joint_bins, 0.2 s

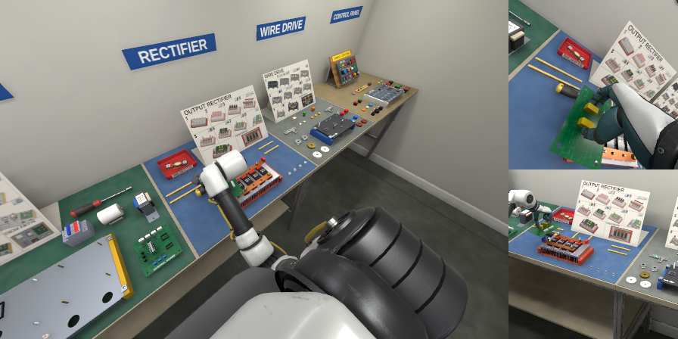R joints 11 -3 114 -10 -86 8, 475 -239 134, 4 0 -100, 98 -20 4, 45, tips 15 16 124, 24 75 125, 6 75 125, -10 42 56, -22 42 51. Torso joints 447. Base. Head -40 48. Camera 52 -54 699, 51 -43 -74, -64 -77 0

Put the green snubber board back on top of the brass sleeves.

133 129 118 100 123 170 80 128 128 128 128 128 128 128 128 128 128 128 128 128 128 128 128 128 128 128 128 128
